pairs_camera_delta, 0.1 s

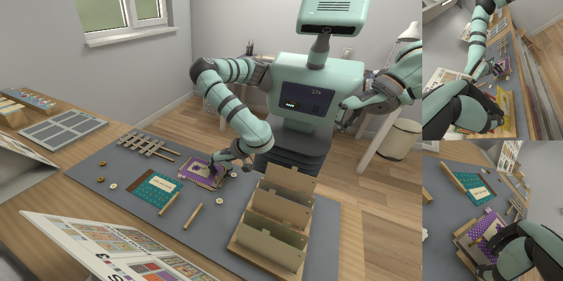R 29 111 684, -3 80 60, -91 -27 32, 26, tips 13 19 105, 18 59 105, 3 57 105. L 361 -37 562, -2 81 59, 100 -2 6, 0, tips 12 -34 104, 18 -42 105, 4 -41 105. Base. Camera 1345, 2 -81 -58

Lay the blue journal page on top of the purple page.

R: position x=+1 y=-21 z=-16 rotation rx=-1.9 ry=-0.6 rz=-2.7 grip=+1 thumb thumb_x=+0 thumb_y=+0 thumb_z=+0 index index_x=+0 index_y=-1 index_z=+0 middle middle_x=+0 middle_y=+2 middle_z=+0 | L: position x=+0 y=+0 z=+0 thumb thumb_x=+1 thumb_y=-4 thumb_z=-1 index index_x=+0 index_y=+3 index_z=-1 middle middle_x=+0 middle_y=+1 middle_z=+0 | base forward=+0 left=+0 turn_left=+0.0
